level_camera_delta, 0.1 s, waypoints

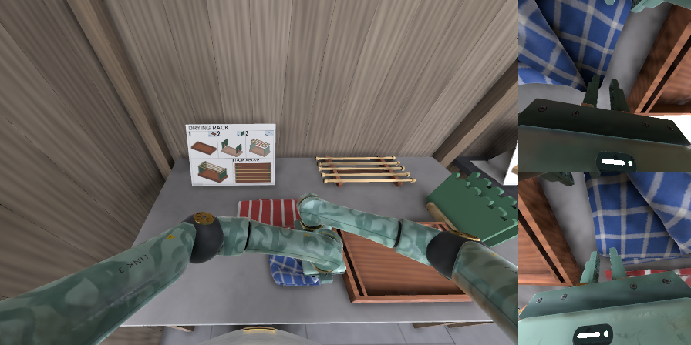R 194 625 286, 21 98 0, -98 21 -3, 20. L 199 625 176, 20 98 2, 98 -20 2, 20. Base. Head 0 44. Camera 665, 0 69 72, 100 0 0

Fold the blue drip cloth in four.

R515454501500500500522 L495458503501500500520 B500500500 E497501
